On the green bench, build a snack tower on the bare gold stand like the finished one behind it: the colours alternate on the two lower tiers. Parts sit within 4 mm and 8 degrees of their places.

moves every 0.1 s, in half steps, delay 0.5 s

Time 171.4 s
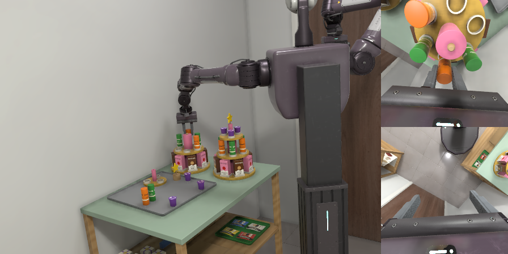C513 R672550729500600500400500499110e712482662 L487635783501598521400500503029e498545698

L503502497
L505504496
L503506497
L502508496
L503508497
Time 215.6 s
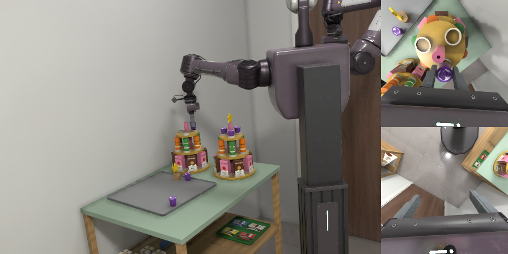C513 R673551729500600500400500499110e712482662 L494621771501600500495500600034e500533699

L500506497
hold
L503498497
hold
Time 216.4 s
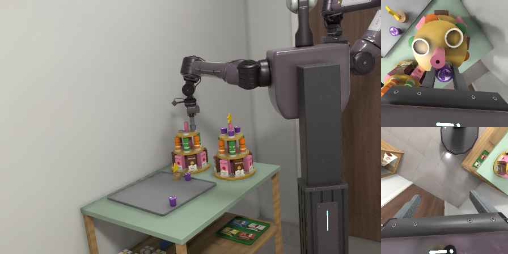C513 R673550729500600500400500499110e712482662 L494624771501600500495500600034e500535700

hold
hold
hold
hold
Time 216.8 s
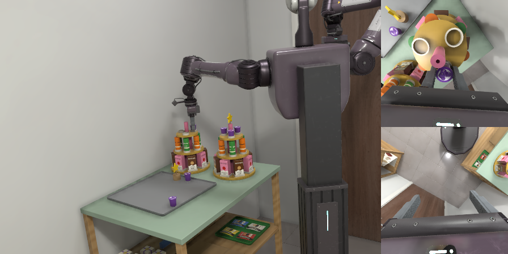C513 R673551729500600500400500499110e712482662 L494624771500600500495500600034e500535699

hold
L502474496
L502450496
L501432489500498497500
L499428477
L493444456500498497500e480470462
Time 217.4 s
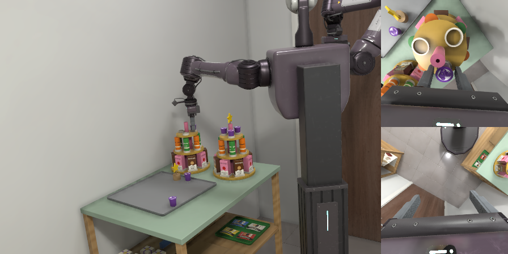C513 R673551729500600500400500499110e712482662 L494624771500600500495500600045e500535699

L489470433500498494505e467478441
L486502417501496492500
L482530409501496492500
L482554415501498492500
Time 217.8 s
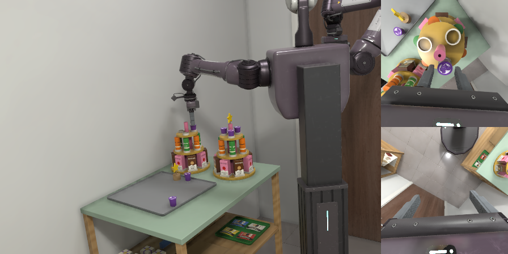C513 R673551729500600500400500499110e712482662 L494615770501600500495500600045e499531698

L485566425499498493500
L489574430499498493500
L492578433500498494500
L490578434500496494500
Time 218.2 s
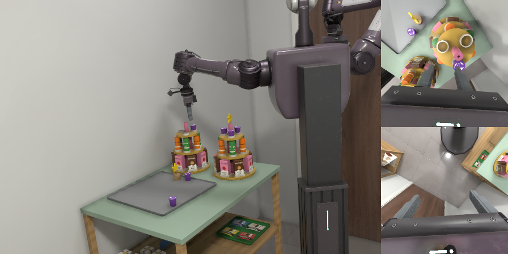C513 R673551729500600500400500499110e712482662 L491610755505600501492499600050e489531679

L489578433500496494500
L488578431500498494500
L488574431502498493500
L487570427502496493500
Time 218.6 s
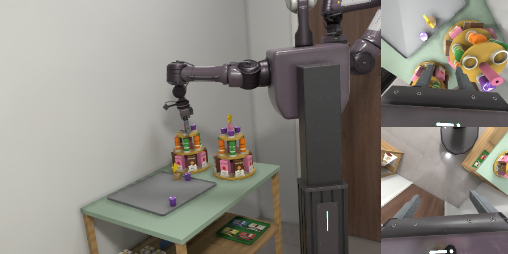C513 R672551729500600500400500499110e712482663 L487625739511599501491500600050e484540665

Re497498503 L486566420502496493500e500504460
L485556415502498493500
L482550407501496492500
L481536405502496490500
